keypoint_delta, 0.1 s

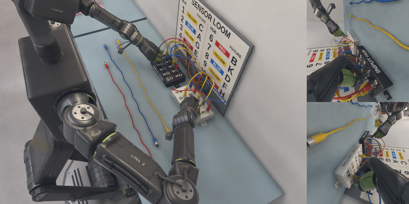R 193 826 581, 70 66 28, -41 5 91, 1, tips 18 36 124, 16 60 125, 7 45 63, -10 43 56, -22 41 51. L 38 822 911, 65 67 35, -43 -6 90, 0, tips 15 -39 125, 17 -50 125, 6 -43 70, -10 -41 62, -21 -39 56. Base. Camera 896, 0 79 61, 100 0 0

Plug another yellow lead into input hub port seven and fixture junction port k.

R500502500499501502502501494t501512496i502488496m500500501r500500500l501500501 L500500500498500504502500496t500495498i500503499m500500499r500500500l500499499 B500500500
